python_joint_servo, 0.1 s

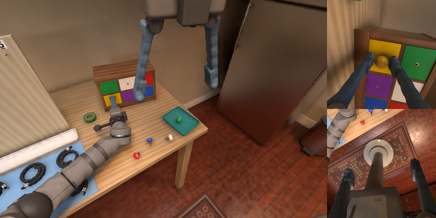R joints 127 33 -81 114 -94 127 -139, 327 -94 1255, 0 0 -100, 5 -100 0, 124. L joints 39 13 -60 74 -26 -65 15, 762 98 870, 98 13 -13, 13 -1 99, 34. Camera 100 -18 1430, 70 -16 -70, -22 -98 0
right.servo_j([2.222, 0.576, -1.412, 1.995, -1.634, 2.219, -2.434])
right.gripper.move(0.124)
left.servo_j([0.682, 0.230, -1.042, 1.286, -0.458, -1.136, 0.257])
left.gripper.move(0.034)

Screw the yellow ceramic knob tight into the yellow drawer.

left.servo_j([0.683, 0.231, -1.043, 1.284, -0.458, -1.135, 0.256])
left.gripper.move(0.018)
